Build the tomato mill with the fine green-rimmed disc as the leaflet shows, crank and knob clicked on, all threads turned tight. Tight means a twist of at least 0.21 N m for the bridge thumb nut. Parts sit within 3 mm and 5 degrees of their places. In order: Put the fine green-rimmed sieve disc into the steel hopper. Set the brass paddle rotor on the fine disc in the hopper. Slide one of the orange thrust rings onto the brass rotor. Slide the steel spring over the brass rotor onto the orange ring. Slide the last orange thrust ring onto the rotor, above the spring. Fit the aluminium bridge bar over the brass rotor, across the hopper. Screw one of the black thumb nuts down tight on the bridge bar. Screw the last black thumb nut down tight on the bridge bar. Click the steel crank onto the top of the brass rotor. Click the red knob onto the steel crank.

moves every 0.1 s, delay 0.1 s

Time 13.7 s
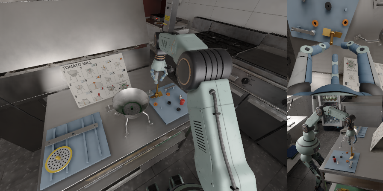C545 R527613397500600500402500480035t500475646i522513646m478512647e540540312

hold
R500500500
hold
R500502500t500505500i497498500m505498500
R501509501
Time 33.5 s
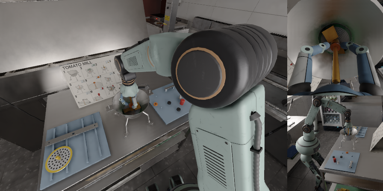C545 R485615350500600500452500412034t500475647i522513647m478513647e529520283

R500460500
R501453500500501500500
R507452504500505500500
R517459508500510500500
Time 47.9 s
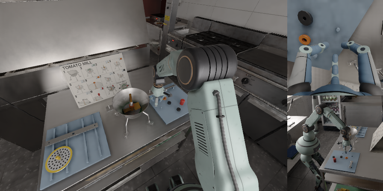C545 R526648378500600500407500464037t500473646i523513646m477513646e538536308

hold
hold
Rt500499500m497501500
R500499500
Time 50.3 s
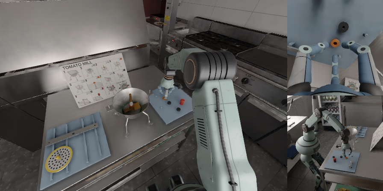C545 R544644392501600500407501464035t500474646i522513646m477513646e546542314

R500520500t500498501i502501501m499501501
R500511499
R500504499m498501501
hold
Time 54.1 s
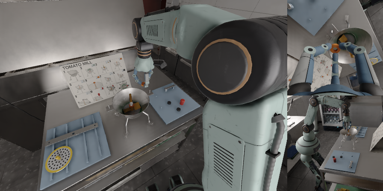C545 R499588360500600500431501428024t500480647i518510647m482511646e535517281

R467491476500494501500
R476494482499496501500i495498498
R486498489499497500500m505497498
R494500496
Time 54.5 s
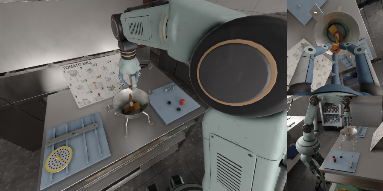C545 R486585351500600500437500423024t500480647i518510647m482511646e532516277

hold
hold
hold
R500511501
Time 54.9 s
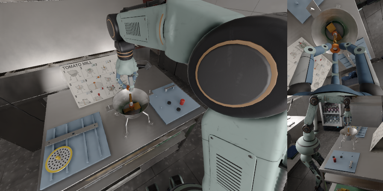C545 R485585350500600500437500422024t500480647i518510647m482511646e532516277

R500522502
R500523501
R500519500
R500516500
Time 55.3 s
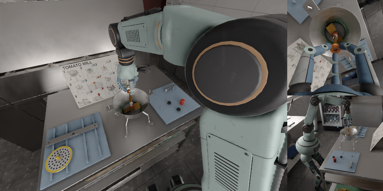C545 R485593350500600500437500422024t500481647i518510647m482511646e532517279

R501515500
R501522500
R500528500
R500526500
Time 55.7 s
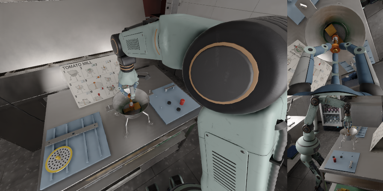C545 R485602351500600500437500422024t500481647i518510647m482511646e531518280

R500518500
R500509500
Ri496497498
hold
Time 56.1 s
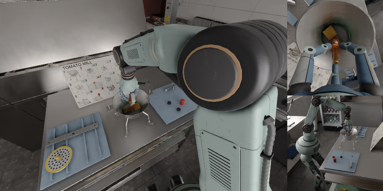C545 R485609351500600500437500422024t500481647i518510647m482511646e530519282

hold
Rt500502499i498499499m503499499
Rt500501500i500501500m500500501
Rt500498500i502501500m498501500
Rt500496500i503502500m496502500
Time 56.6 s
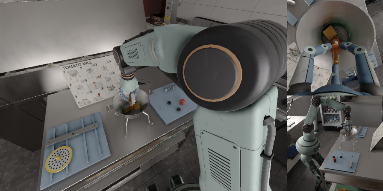C545 R485609351500600500437500422026t500480647i519511647m482511647e530518281

Rt500488500i509505500m491505500
Rt500485500i511506500m488506500
Rt500489500i509505500m491505500
hold
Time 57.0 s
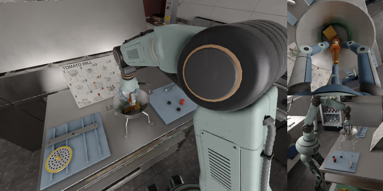C545 R485609351500600500437500422049t500467647i527516647m472516647e530519281

Rm498501500
hold
R500497500
R500492500
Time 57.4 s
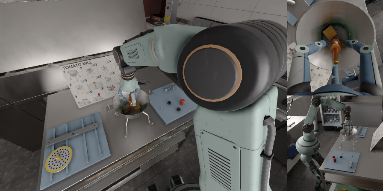C545 R485608351500600500437500422055t500464647i531518647m469518647e530518281

R500484500
R500476500
R498467499500503500500
R494459498500508500500
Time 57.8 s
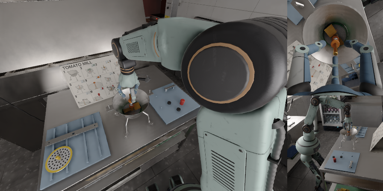C545 R485598350500600500436500423055t500464647i531518647m469518647e531517279

R482462495500514500500
R465477489500521500500
R453492485500526500500
R450502483500528500500
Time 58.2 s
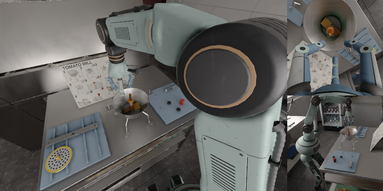C545 R471587346500600501416500445055t500464647i531518647m469518647e527518279

R451508484500527500500
R452513484500527500500
R452516484500528500500
R453518484500528501500
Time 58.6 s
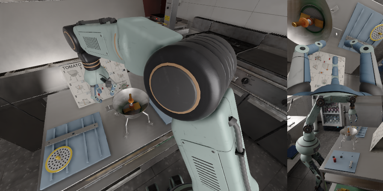C545 R449592339501600501401501484055t500464647i531518647m469518647e514525282

R454520485500527501500
R455522486500527501500
R455525485500528500500
R456527485500528500500
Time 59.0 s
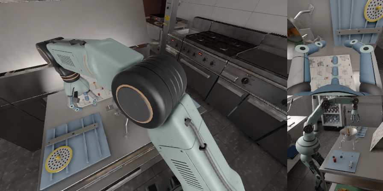C545 R429602333501600500404501526055t500464647i531518647m469518647e500535284

R458529487500527501500
R460532487501527501500
R462535488501527501500
R465537488500527501500
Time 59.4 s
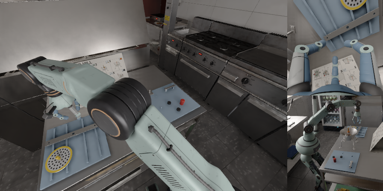C545 R411615327501600500422500563055t500464647i531518647m469518647e487548284

R470540490500527501500
R477543493500526500500
R485538496500522500500
R493528497501515501500
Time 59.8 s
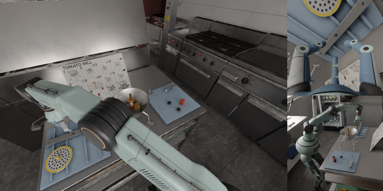C545 R401633324501600500451501587055t500464647i531518647m469518647e478563285

R497517499501509501500
hold
R500501500
hold
